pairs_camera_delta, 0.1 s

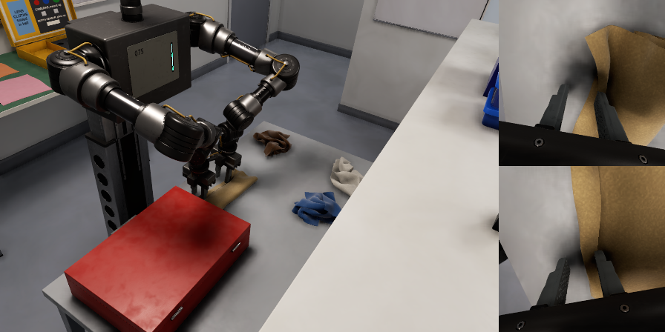R -181 100 1379, -8 73 68, 82 44 -37, 34. L -103 42 1467, -17 80 58, 82 44 -37, 34. Base. Camera 941, 7 -80 -60

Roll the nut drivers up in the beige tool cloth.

R: position x=-1 y=+0 z=+1 | L: position x=-2 y=+0 z=+1 | base forward=+0 left=+0 turn_left=+0.0
